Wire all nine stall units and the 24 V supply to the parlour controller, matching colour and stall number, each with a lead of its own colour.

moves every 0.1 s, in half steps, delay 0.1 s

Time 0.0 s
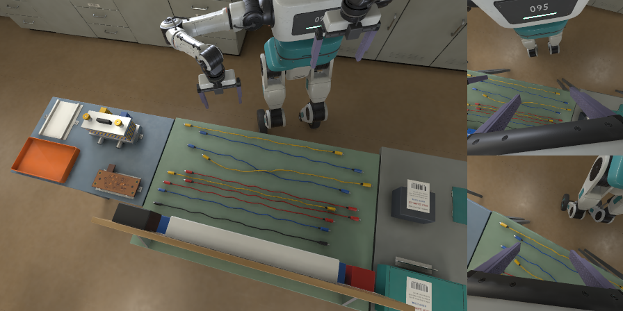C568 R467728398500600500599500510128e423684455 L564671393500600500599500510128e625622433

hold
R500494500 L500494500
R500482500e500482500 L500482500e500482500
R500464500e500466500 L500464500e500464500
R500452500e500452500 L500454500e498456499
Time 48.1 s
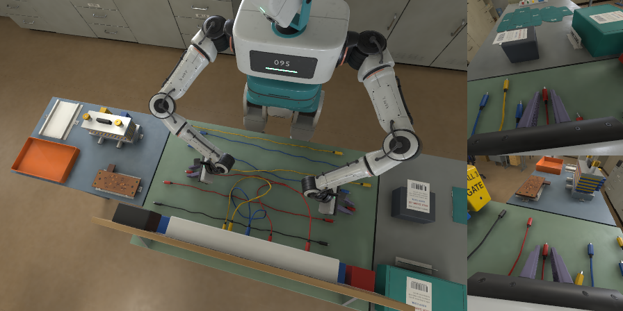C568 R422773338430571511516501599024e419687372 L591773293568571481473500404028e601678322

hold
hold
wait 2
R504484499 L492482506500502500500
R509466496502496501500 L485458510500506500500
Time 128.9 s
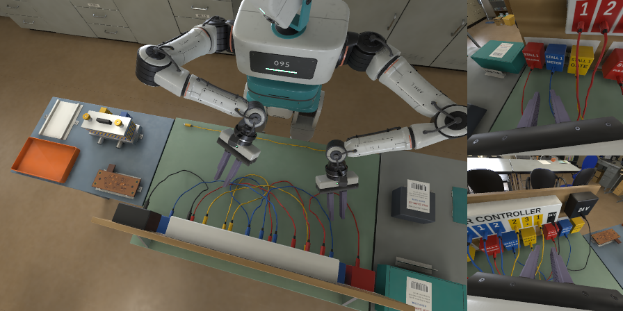C568 R463709312451571449428501570027e431631371 L570747285513571431402499481028e630670333

R408504561499532502500 L507496564501472498500
R409506564499532502500 L507500564501472498500
R413510565502530501500 L509502565500472500500e456520479
R417516566502530501500 L507502564500472500500e456518479
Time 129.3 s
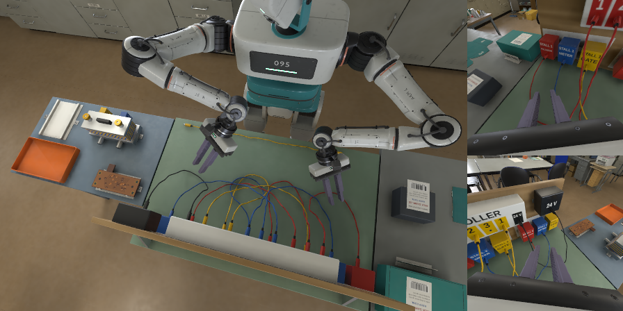C568 R445710324442570460444501583027e423632377 L571747298526571434407500463028e624673329

R420520571502530501500 L506504566501470498500e448518477
R425528572502530501500 L507508564501470498500e440510477
R432536576500530500500 L505508564500472500500e440500479
R447546578500530500500 L507510564500472500500e439496481
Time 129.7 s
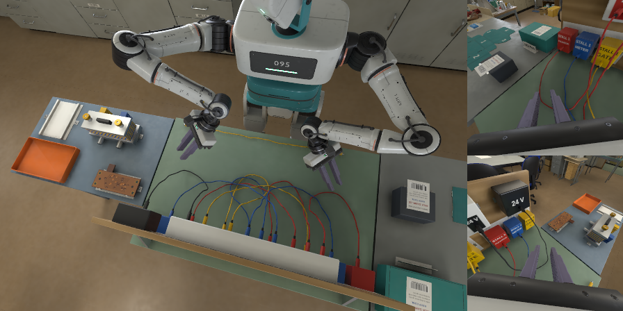C568 R426716342434571476467501594027e410636389 L572748314541571442419500441028e609676323

R461556578502530501500 L507510564502470501500e438494484
R478566577502530501500 L507512562502470499500e441498487
R493574575500530500500 L507514562501472498500e444504490
R504578572500530500500 L509516563500472500500e448500493
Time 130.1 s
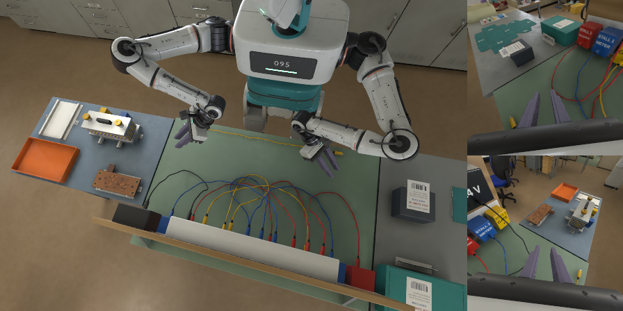C568 R420729357430571490486500599027e407642389 L574751327552571452431500427028e599676321

R511578572502528501500 L510516561500470500500e452496495
R510576574502528501500 L510518561500470500500e451494496
R507574577500530500500 L512522562502472501500e454494499
R502572580501530498500 L513524558502472501500e460494501
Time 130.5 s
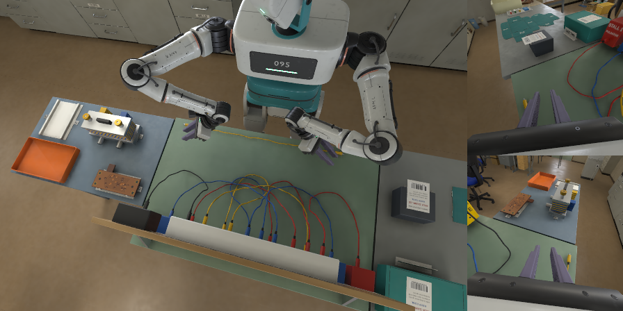C568 R422746374429570506509500600027e408655382 L576755341561570464449500414028e587676320

R500568579501526498500 L516528554500472500500e466498501
R499558577500516500500 L516530546500474500500e483510501
R499548570500508500500 L516530538502476501500
R497534553 L513526527502482501500
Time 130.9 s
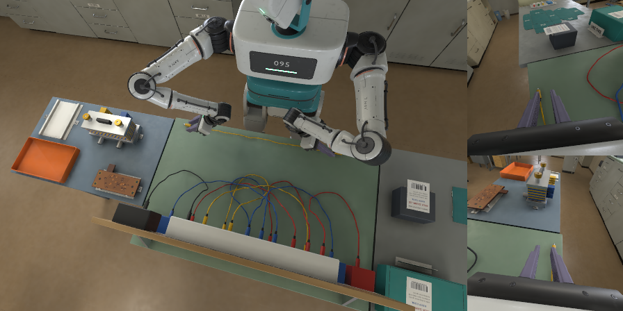C568 R422760391431570517524500597027e408668381 L579761352567570477467500405028e579676320

R496522534 L508518517500488500500
R499512516 L504510507
R501504504
hold
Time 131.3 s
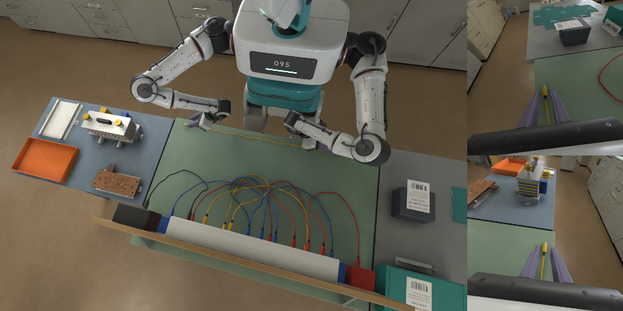C568 R421764398431570518525500597027e407673383 L581764355569570482475500403028e581680321

hold
R489510503e487504517 L513508498
R477520506e478516535 L526520495
R476528506e478526540 L526528497
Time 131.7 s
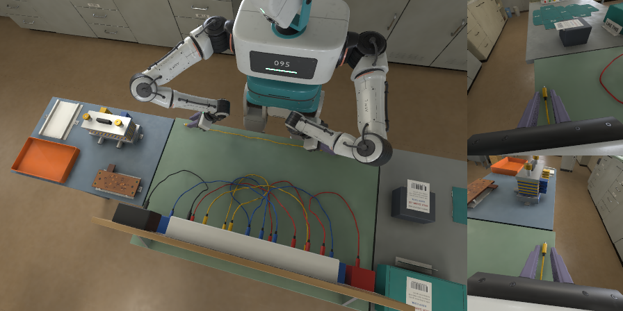C568 R419767398432571518525500597027e404675387 L584766354569570482475500403028e583681321

R480530505e479524536 L521530498
R488528505e492524523 L515526498
R495522503498500499500e496518513 L506522500
Re497510510 L501512498
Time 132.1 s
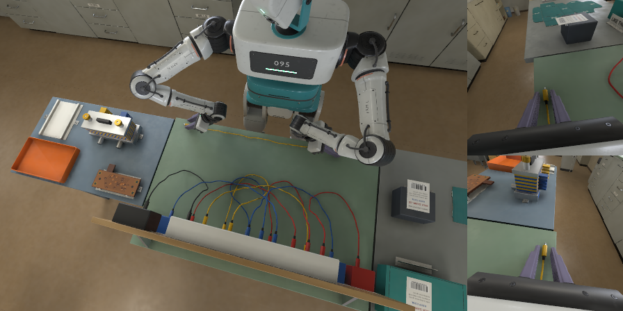C568 R416772399431570518525500597027e402679392 L587772354569570482475500403028e585683321

R501502498
L500500500
R500500500500500500472 L500500500500500500472
hold
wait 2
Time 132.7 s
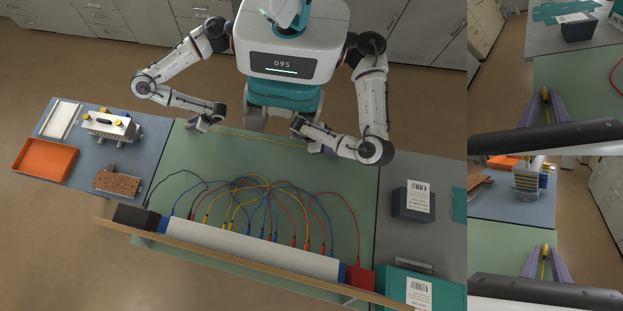C568 R416773399432571518525500597027e402681393 L587773354569570482475500403024e585684321

hold
hold
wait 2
R502492486e496500505 L490488485
R502480470e495500511 L476472466
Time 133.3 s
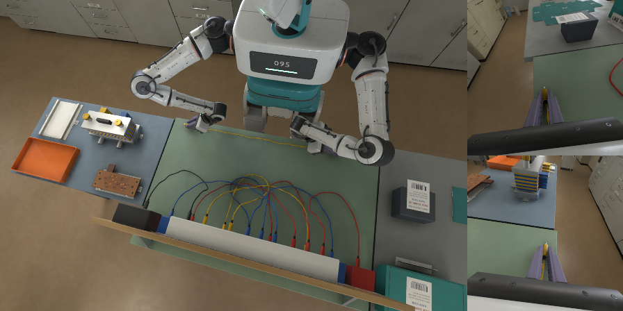C568 R416773399432571518525500597012e402681393 L587773354569570482475500403013e585684321

R501468452 L465454446500506500500
R500458440 L457440432500514500500
R498452433 L455432425500522500500
R494452432500498500500 L455430425500528500500
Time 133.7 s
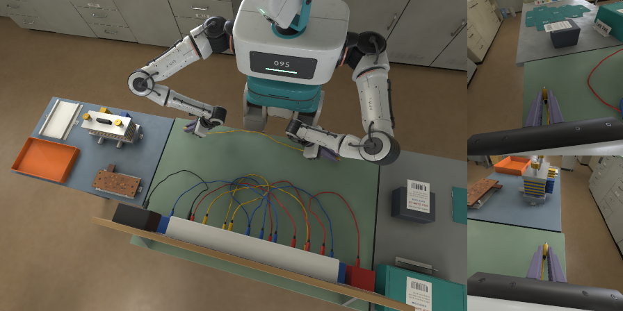C568 R416766389432571518526500597012e401678393 L580763343567571479470500405013e584674320

R491454431500494500500 L459426426500530500500
R488452432500488500500 L463424427498532499500
R486452434499482502500 L464422429498532499500
R481452436499476502500 L467418432500532500500
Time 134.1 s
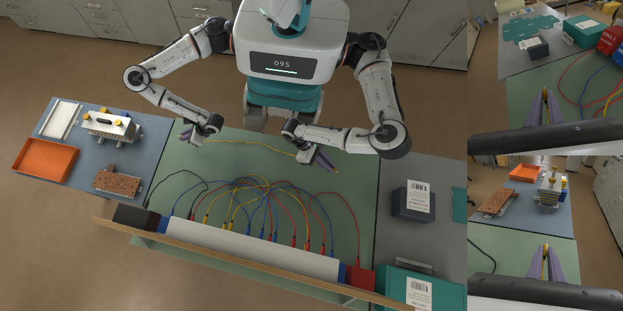C568 R415755374431571515521500598012e401670391 L571747326561571464449500414013e585659320

R476454437500470500500e494458513 L471416434500530500500e529426516
R474454438498466499500 L471416435498530499500
R470456444500464500500 L462422443498530499500
R469460449500464500500 L452432451500528500500
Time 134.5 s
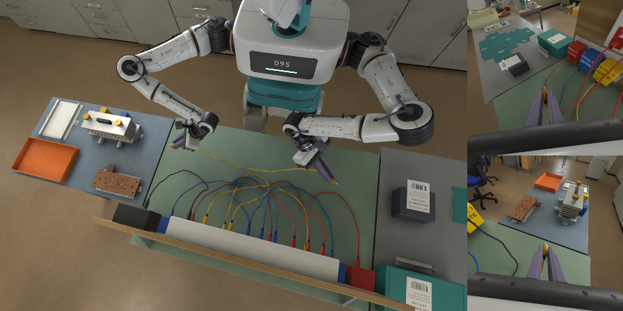C568 R410745360430571499499500600012e400662394 L564728311551571451430500428013e591643323

R466464451500462500500 L437444457500526500500
R464464450499462502500e475504572 L427454465498526499500
R464466450498462501500e478518577 L417464470498528499500
R462468450498462499500e481516580 L412470475499528502500
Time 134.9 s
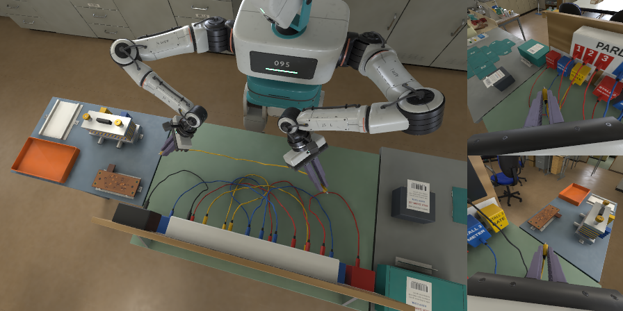C568 R402736348433571480471500596012e395659407 L550715302540571441417500444013e590636326

R463470446500462500500 L409478483499528502500
R465478442499462502500 L406486486500528500500
R468486439499462502500 L403490489500526500500e448496506
R470496437500462500500e496516534 L405494492499526502500e450498509
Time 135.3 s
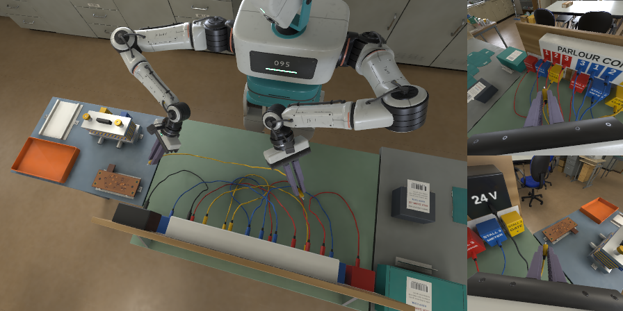C568 R394730336441571461445500583012e393661421 L530709297526571434407501463013e580634327

R476508437498462499500 L404498493498528501500
R483520437498462499500 L404500495499528502500
R488530440500462500500 L404502493499528502500
R493542444500462500500 L405506492499528502500
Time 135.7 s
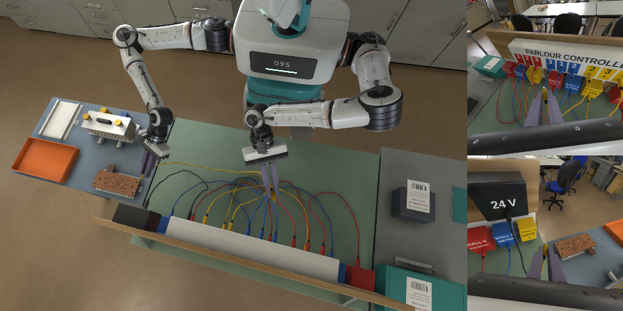C568 R388731322455571446423500564012e392664426 L508709296513570430402500483013e569635328

R496550449500462500500 L405508490500528500500
R499556454501462498500 L405510483500528500500e458516509
R500564456501466498500 L401516476499528502500e460522507
R501572461500472500500 L401524468499530502500e463532504
